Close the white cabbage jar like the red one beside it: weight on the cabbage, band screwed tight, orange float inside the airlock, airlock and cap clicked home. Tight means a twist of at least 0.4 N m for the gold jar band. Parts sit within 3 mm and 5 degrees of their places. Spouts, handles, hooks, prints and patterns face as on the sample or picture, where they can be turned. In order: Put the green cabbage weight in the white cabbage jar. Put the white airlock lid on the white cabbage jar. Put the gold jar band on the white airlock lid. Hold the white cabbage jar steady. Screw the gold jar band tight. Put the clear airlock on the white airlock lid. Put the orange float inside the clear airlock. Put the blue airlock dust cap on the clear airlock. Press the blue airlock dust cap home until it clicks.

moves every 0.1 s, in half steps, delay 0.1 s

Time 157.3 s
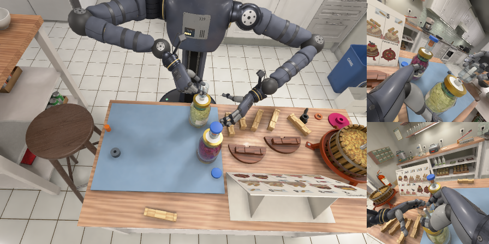C558 R524654384582557499499500400020t514522624i515568625m506545563r490543556l478542551e407617429 L547679379410541515517500599096t515525616i521381616m504381618r487381614l472387596e653646448

R500516500
hold
hold
hold
R500502500t502528491i505473490m500500501l501499501
R500504500t504540484i507462482
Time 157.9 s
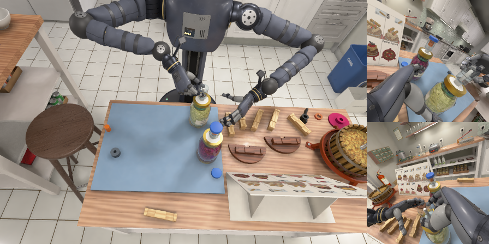C558 R524656384582557499499500400020t515522624i515568625m506545563r490543556l478542551e407620429 L547679379410541515517500599096t515525616i521381616m504381618r487381614l472387596e653646448

R500504500t504541483i506462481
R500506500t504541483i505461481m500500499
R500508500l500501499
R500510500
R500514500
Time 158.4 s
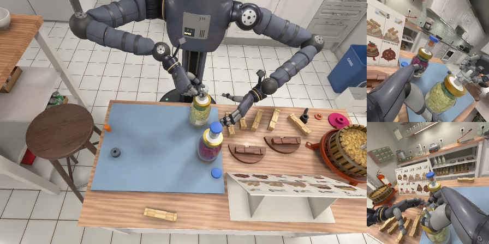C558 R524657384582557499499500400018t515523624i516568625m506545563r490543556l479541551e407620429 L547679379410541515517500599096t515525616i521381616m504381618r487381614l472387596e653646448

R500518500
R500522500e501506497
R500524500
R502524499
hold
